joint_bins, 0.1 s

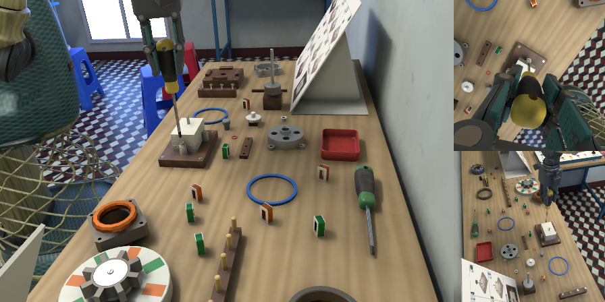R joints 152 1 -55 101 25 -65 -147, 545 -647 222, 0 1 -100, -99 11 0, 30. Torso joints 412. Camera 562 -1341 423, 10 86 -51, 98 -16 -8

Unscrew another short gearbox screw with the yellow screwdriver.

123 124 122 127 136 124 148 48 128
